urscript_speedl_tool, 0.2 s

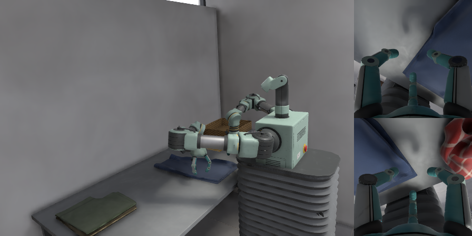R 321 633 1538, 2 100 -1, 99 -3 -15, 69, tips 0 -43 147, 37 21 146, -37 21 147. L 72 642 1352, -4 99 -10, -47 7 88, 69, tips 0 42 147, 37 -21 147, -37 -21 146. Base. Camera 1492, -2 24 97, 100 8 0

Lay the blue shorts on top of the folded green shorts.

speedl(in_tool([0.057, -0.130, -0.023, 0.03, -0.01, 0.00]), a=5) # right
rq_move(130) # right
set_thumb([0.000, 0.000, 0.000]) # right
set_index([0.000, 0.000, 0.000]) # right
set_middle([0.000, 0.000, 0.000]) # right
speedl(in_tool([0.026, 0.072, -0.012, -0.03, -0.04, 0.09]), a=5) # left
rq_move(130) # left
set_thumb([0.000, 0.000, 0.000]) # left
set_index([0.000, 0.000, 0.000]) # left
set_middle([0.000, 0.000, 0.000]) # left
set_base([0.000, 0.000, 0.00])
